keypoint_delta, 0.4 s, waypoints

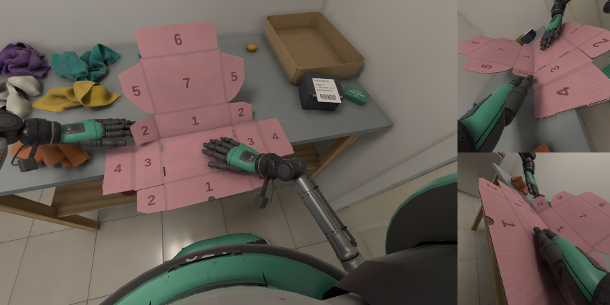R 15 547 260, -25 95 17, -81 -30 50, 29, tips 55 104 74, 26 143 97, 4 154 101, -18 145 98, -40 123 85. L -352 508 304, 16 98 9, -86 18 -48, 29, tips 54 -105 74, 26 -143 97, 5 -153 102, -17 -145 97, -39 -121 88. Base. Camera 1285, 2 86 51, 100 -2 0

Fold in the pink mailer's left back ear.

R497509504501499496525512483t500500500i499496505m497486513r500497503l500500500 L563467445497501494494500515t501500500i501500500m500501501r500500500l499498497 B500500500
